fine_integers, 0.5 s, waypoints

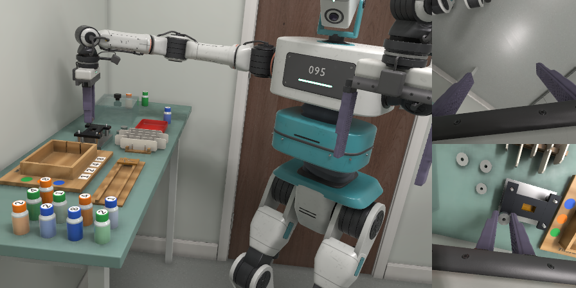R 453 -619 71, 0 0 -100, 69 72 -1, 23. L 445 294 229, 0 0 -100, 0 100 0, 128. Base. Camera 1091 481 457, -71 -61 -34, -67 74 9
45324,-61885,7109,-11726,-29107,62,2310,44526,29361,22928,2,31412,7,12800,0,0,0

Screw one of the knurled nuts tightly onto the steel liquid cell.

45331,-61885,6532,-11728,-29115,55,6,44525,29376,22928,2,31410,5,12800,0,-2,-3
